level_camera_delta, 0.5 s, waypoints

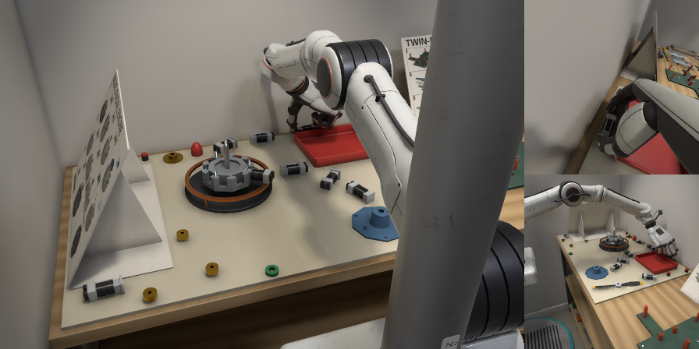R 124 590 1248, -13 93 35, 94 0 33, 65, tips 21 21 177, 34 107 178, 9 107 178, -14 57 93, -31 56 85. Base. Camera 628, -1 52 86, 100 2 0

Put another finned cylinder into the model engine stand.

R498475497500501500483t501522497i499491499m500490498r500501492l501501494
